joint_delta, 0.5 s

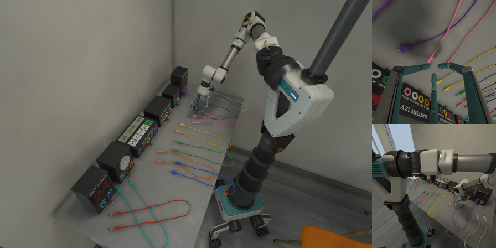R joints 64 108 -121 131 44 -31 -33, 246 -487 71, 24 9 -97, 23 96 15, 24, tips 0 -19 200, 16 9 199, -16 10 200. Torso joints 479. Base. Camera 576 498 1029, -18 -66 -73, -98 22 4

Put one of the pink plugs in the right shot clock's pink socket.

R498497500500501503499499i500500501m500500500 B500500500
